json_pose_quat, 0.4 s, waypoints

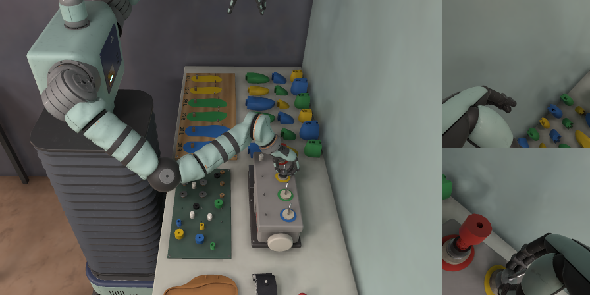R 596 -181 983, 0 -1 -100, 98 -17 0, 19, tips 12 23 104, 20 54 106, 6 54 105. L 471 144 1347, 0 0 -100, -100 0 0, 81, tips 13 10 103, 18 -89 104, 3 -90 105. Base. Camera 411 -997 1873, -1 72 -70, 100 1 0
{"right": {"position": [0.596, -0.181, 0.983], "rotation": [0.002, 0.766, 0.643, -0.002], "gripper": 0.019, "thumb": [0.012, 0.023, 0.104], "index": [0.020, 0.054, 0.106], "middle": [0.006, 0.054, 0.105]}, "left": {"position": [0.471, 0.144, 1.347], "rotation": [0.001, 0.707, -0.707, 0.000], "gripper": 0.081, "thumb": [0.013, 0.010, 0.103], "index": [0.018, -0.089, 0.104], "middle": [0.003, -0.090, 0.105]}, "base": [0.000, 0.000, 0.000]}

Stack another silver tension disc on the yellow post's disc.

{"right": {"position": [0.596, -0.181, 0.975], "rotation": [0.005, 0.763, 0.647, -0.002], "gripper": 0.005, "thumb": [0.013, 0.031, 0.103], "index": [0.019, 0.049, 0.105], "middle": [0.006, 0.050, 0.104]}, "left": {"position": [0.471, 0.143, 1.347]}}
